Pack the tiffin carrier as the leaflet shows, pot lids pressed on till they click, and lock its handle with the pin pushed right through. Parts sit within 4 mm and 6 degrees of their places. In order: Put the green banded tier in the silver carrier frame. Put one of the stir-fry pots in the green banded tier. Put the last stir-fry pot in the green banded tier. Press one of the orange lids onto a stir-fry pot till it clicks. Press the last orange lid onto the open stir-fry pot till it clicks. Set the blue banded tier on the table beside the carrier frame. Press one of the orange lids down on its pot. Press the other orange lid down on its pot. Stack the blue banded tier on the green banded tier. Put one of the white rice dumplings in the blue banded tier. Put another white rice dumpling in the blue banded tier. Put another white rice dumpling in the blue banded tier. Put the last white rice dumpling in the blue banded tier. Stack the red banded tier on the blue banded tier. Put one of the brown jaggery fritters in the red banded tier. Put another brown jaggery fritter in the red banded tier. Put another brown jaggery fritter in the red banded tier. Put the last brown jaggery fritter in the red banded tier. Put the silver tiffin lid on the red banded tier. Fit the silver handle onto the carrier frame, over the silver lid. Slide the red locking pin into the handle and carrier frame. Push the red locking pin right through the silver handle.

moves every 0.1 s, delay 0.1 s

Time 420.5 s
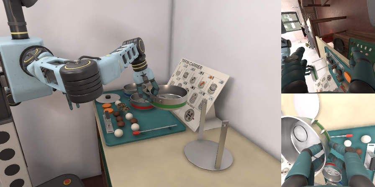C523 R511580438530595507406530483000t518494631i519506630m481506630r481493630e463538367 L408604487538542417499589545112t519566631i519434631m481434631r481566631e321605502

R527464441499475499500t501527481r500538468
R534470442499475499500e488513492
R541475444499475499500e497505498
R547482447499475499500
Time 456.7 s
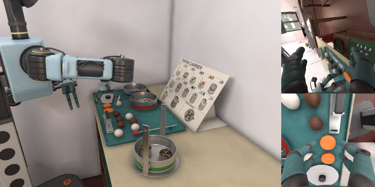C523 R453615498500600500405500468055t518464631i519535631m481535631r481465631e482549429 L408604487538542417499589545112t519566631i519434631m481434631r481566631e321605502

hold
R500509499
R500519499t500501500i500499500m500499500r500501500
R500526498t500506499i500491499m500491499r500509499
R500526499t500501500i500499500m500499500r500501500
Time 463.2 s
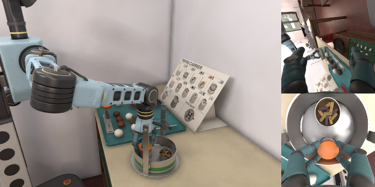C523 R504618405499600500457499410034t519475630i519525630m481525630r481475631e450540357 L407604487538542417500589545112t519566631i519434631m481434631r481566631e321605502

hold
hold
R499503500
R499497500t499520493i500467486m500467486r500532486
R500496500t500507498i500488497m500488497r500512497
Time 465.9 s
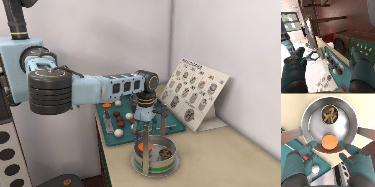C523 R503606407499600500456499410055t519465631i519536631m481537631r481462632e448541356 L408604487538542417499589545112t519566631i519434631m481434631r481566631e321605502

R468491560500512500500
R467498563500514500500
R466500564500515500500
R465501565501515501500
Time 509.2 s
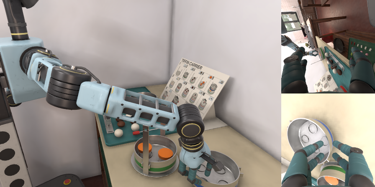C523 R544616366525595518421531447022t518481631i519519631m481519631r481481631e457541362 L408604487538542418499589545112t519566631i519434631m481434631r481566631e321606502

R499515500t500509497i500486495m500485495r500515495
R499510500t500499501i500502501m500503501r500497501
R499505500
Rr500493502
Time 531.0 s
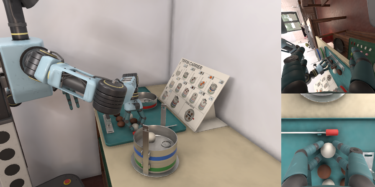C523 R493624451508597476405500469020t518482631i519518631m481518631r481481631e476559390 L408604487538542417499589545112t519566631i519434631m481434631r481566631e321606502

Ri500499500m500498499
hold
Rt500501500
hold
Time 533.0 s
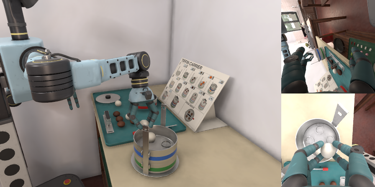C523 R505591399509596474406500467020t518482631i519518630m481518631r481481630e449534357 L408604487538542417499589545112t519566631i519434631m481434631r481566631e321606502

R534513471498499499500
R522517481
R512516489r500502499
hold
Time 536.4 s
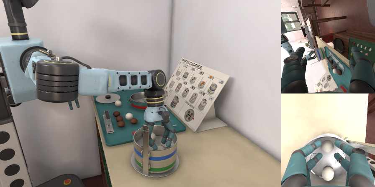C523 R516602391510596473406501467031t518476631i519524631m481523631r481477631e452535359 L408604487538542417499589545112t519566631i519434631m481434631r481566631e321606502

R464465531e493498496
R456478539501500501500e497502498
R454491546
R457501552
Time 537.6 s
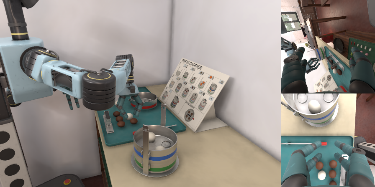C523 R489601440509596474405500468031t518476631i519524631m481524631r481476631e471549377 L408604487538542418499589545112t519566631i519434631m481434631r481566631e321606502

R491521565
R491520564502500500500e518515560
R492519560e514506556
R493516553e511498550
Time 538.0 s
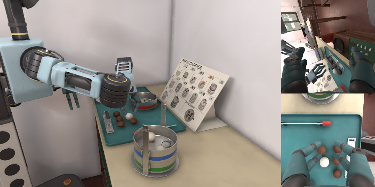C523 R486608461508596474405499468031t518476631i519524631m481524631r481476631e479557397 L408604487538542418499589545112t519566631i519434631m481434631r481566631e321606502

R495513543
R496510533
R497507522
R498503512
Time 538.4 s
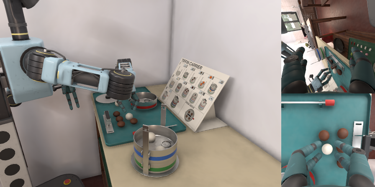C523 R484613476508596475405499468031t518476631i519524631m481524631r481476631e482557412 L408604487538542417499589545112t519566631i519434631m481434631r481566631e321606502

hold
hold
hold
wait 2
R500500499
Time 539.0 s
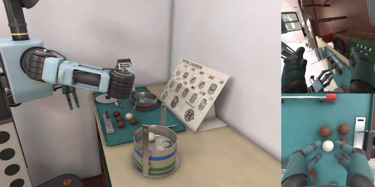C523 R484613478508597476405500468031t518476631i519524631m481524631r481476631e482557415 L408604487538542417499589545112t519566631i519434631m481434631r481566631e321606502

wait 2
R500509498
R500519498
R499525498499501499500
R499526499
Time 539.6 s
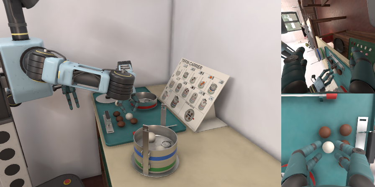C523 R485617477508597476405500468031t518476631i519524631m481524631r481476631e482558414 L408604487538542417499589545112t519566631i519434631m481434631r481566631e321606502

R499521500
R499515500
hold
R499504499
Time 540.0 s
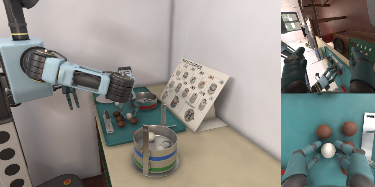C523 R484623477508596475405500469031t518476631i519524631m481524631r481476631e481561415 L408604487538542417499589545112t519566631i519434631m481434631r481566631e321606502

hold
R499500500t500505500i500494500m500495500r500506500
Rt500511500i500488500m500488500r500512500
Rt500511500r500512500
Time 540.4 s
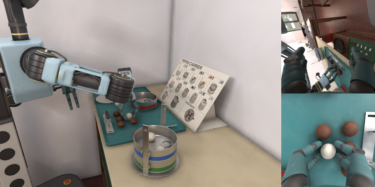C523 R484624477508596475405500469027t518478631i519522631m481523631r481478631e481562415 L408604487538542417499589545112t519566631i519434631m481434631r481566631e321606502

Rt500501500i500499499m500499499r500501499
Rt500498499i500499498m500499498r500502498
Rm500498498
Rm500498499
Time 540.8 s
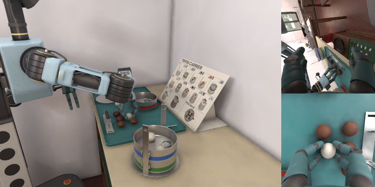C523 R484624477508596475405500469020t519482631i519518631m481520631r481481631e481562415 L408604487538542417499589545112t519566631i519434631m481434631r481566631e321606502

hold
hold
R500490497
R501481492
R503471483500504500500
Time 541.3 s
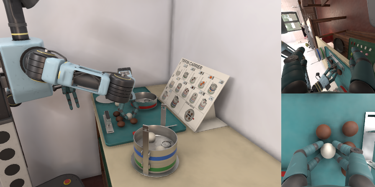C523 R484624477508596475405500469020t519481630i519518630m481519631r481481631e481561415 L408604487538542417499589545112t519566631i519434631m481434631r481566631e321606502

R505466472500510500500
R509463459500521500500
R512463448499531500500
R513463441499538501500
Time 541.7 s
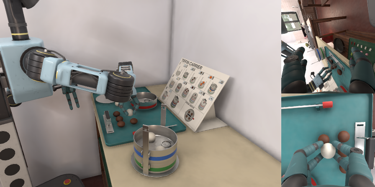C523 R486614469506597475402501478020t519481630i519517630m481519631r481481631e481557407 L408604487538542417499589545112t519566631i519434631m481434631r481566631e321606502

R514465437499541501500
R514466435499542501500
R514468434498543501500
R514470433498543501500
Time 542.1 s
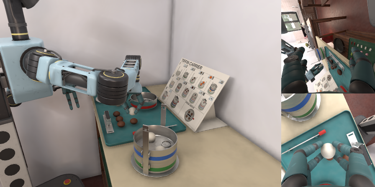C523 R491602450495597475402500521020t519481630i519517630m481519631r481481631e478551389 L408604487538542417499589545112t519566631i519434631m481434631r481566631e321606502

R514473432498543501500
R515477430498543501500
R515482429499543501500
R515488429499542501500
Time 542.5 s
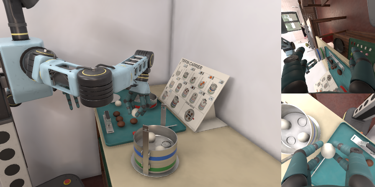C523 R496594428482596479423500564020t519481630i519517630m481519631r481481631e468544373 L408604487538542417499589545112t519566631i519434631m481434631r481566631e322606502

R514495431499539501500
R512503439499530500500
R510510449499520500500
R506515464
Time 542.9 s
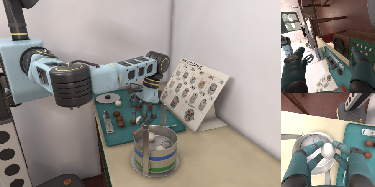C523 R501592406474596489458499591020t519481630i519517630m481519631r481481631e457539362 L408604487538542417499589545112t519566631i519434631m481434631r481566631e322606502

R504517477499504500500
R501513489
hold
hold
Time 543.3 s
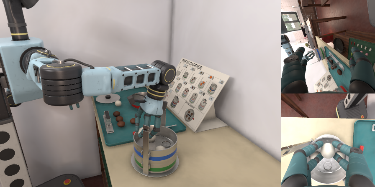C523 R503597396473596491466499594020t519481630i519517630m481519631r481481631e454537360 L408604487538542417499589545112t519566631i519434631m481434631r481566631e322606502

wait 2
R499499500
R499500500
R499507501
R498515501499501500500
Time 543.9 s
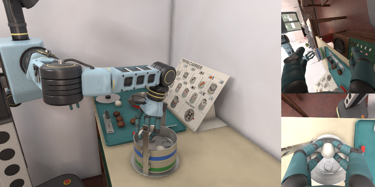C523 R503597396473596491466500594020t519481630i519517630m481519631r481481631e454537360 L408604487538542417499589545112t519566631i519434631m481434631r481566631e322606502

R498522501
R498525501
R499524501
R499521500
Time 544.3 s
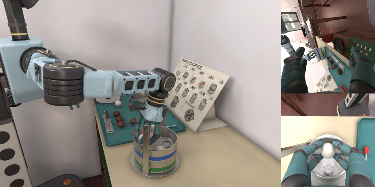C523 R503604396472596490467500594020t519481630i519517630m481519631r481481631e455538360 L408604487538542417499589545112t519566631i519434631m481434631r481566631e322606502

R499515500
R499510500
R499506500t500499500i500501500m500500499r500501500
Rt500497501i500504501m500502500r500498500
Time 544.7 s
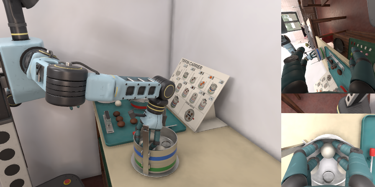C523 R503610396472596490467500594020t519481630i519517630m481519631r481481631e456539361 L408604487538542417499589545112t519566631i519434631m481434631r481566631e322606502

Rt500496501i500506501m500504501r500496501
Rm500504501r500495501
Rt500498500m500504501r500495501
Rm500504501r500495500
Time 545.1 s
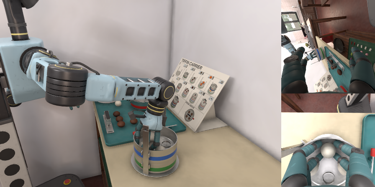C523 R503610396473596490467501594028t519478631i519522631m481521631r481480631e456539361 L408604487538542417499589545112t519566631i519434631m481434631r481566631e322606502

Rm500504501r500495500
hold
Rm500504501
hold
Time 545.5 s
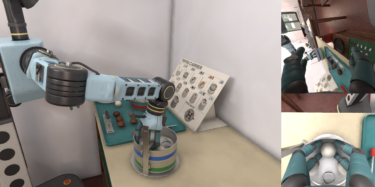C523 R503610396473596490467500594030t519477631i519523631m481522631r481475631e456539361 L408604487538542417499589545112t519566631i519434631m481434631r481566631e322606502

Rm500504501
Rm500505501
R498494501r500501500
R498485501r500502500
R498473503m500502500
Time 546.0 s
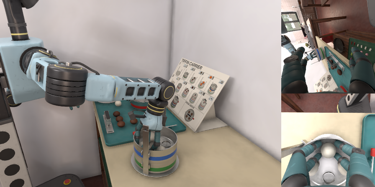C523 R503610396473596490467500594030t519477631i519523631m481524631r481474631e456539361 L408604487538542417499589545112t519566631i519434631m481434631r481566631e322606502

R497461505m500498500
R494455515501499499500t500499500i500501500
R490456529501497498500
R485467545502493496500
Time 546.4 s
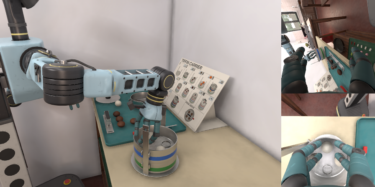C523 R502600398473596490467500594031t519477631i519523631m481525631r481476631e454537360 L408604487538542417499589545112t519566631i519434631m481434631r481566631e322606502

R481483558503490494500
R479497565504488493500
R477506568504487492500
R477510569505486492500
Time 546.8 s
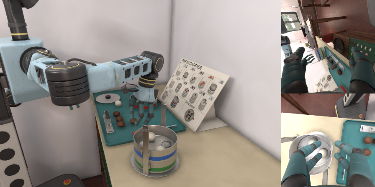C523 R497592414480598490458501591032t519476631i519524631m481524631r481476631e458538362 L408604487538542417499589545112t519566631i519434631m481434631r481566631e322606502

R476513570506486492500
R476514570507486492500e528514529
R476514570507486492500e529513534
R476514570507486492500
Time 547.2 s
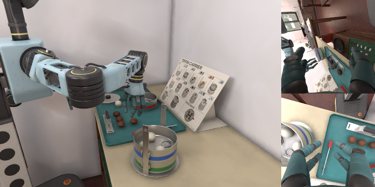C523 R491596436490599493445501583032t519476631i519524631m481524631r481476631e466543370 L408604487538542418499589545112t519566631i519434631m481434631r481566631e322606502

R476514570507486492500
R476514569508486492500
R477514569508486492500
R476514569509485493500
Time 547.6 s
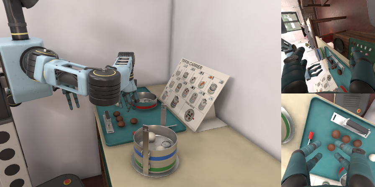C523 R484601459500600499433501574032t519476631i519524631m481524631r481476631e475548384 L408604487538542418499589545112t519566631i519434631m481434631r481566631e321606502

R476514569509485493500
R476514569509485494500
R476514569509486494500
R477514569510486494500e504514555
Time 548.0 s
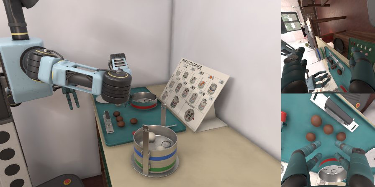C523 R477606481507599508421500562032t519476631i519524631m481524631r481476631e481555401 L408604487538542418499589545112t519566631i519434631m481434631r481566631e321606502

R477514567510487494500e501511552
R479513563509488495500
R481511556507491496500
R484510546505494498500
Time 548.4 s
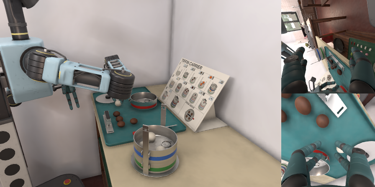C523 R470610503510598518413500550032t519476631i519524631m481524631r481476631e482559419 L408604487538542418499589545112t519566631i519434631m481434631r481566631e321606502

R487507536503496499500
R491505525502498499500
hold
hold
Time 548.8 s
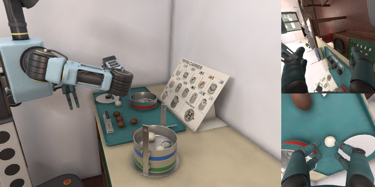C523 R466613516511597522411500545032t519476631i519524631m481524631r481476631e480561430 L408604487538542417499589545112t519566631i519434631m481434631r481566631e321606502

hold
R499500500
hold
R499501500
R499509499
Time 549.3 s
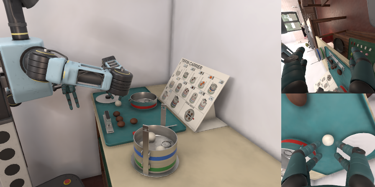C523 R465613518511597523411500545032t519476631i519524631m481524631r481476631e479561432 L408604487538542417499589545112t519566631i519434631m481434631r481566631e321606502

R499518499
R499525499
R499525499
R499521499
